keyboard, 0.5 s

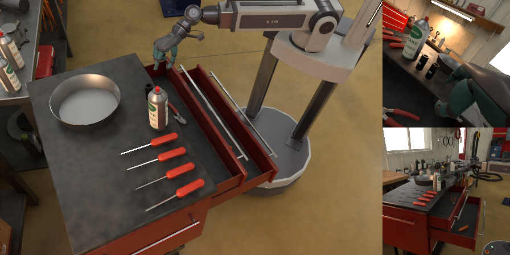R -64 852 935, -19 93 -32, -74 -35 -57, 31, tips 15 13 122, 15 82 123, 6 36 87, -9 32 78, -18 32 70. Camera 1902, 5 80 60, 100 -6 0

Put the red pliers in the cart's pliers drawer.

> a37 r11 w13 i2 e5 j10
